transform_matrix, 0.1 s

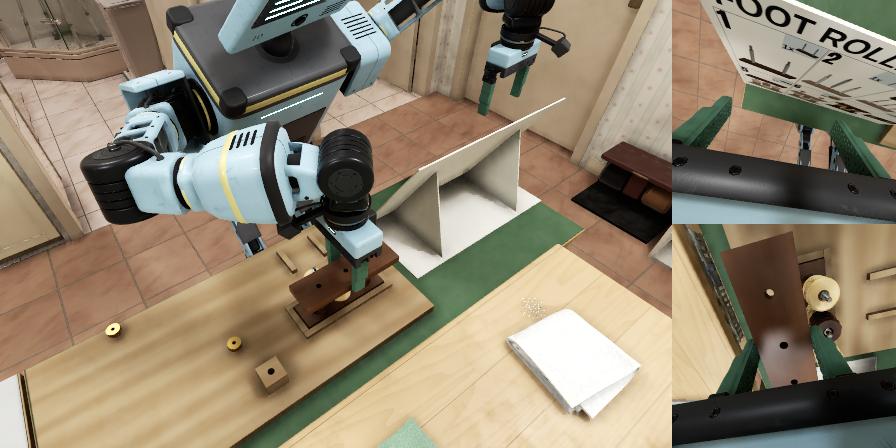R 582 -189 184, 0 0 -100, -100 8 0, 56. L 483 344 252, 0 0 -100, 0 -100 0, 110. Base. Camera 900 -457 702, -56 44 -71, 64 77 -2
right matrix: -0.083 -0.997 -0.004 0.582 -0.997 0.083 -0.004 -0.189 0.004 0.003 -1.000 0.184; gripper: 0.056
left matrix: 1.000 -0.001 0.000 0.483 -0.001 -1.000 -0.001 0.344 0.000 0.001 -1.000 0.252; gripper: 0.110
base: 0.000 0.000 0.000

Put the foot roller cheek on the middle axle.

right matrix: -0.079 -0.997 -0.003 0.583 -0.997 0.079 -0.001 -0.184 0.001 0.002 -1.000 0.180; gripper: 0.046
left matrix: 1.000 0.000 0.000 0.483 0.000 -1.000 -0.001 0.343 0.000 0.001 -1.000 0.252
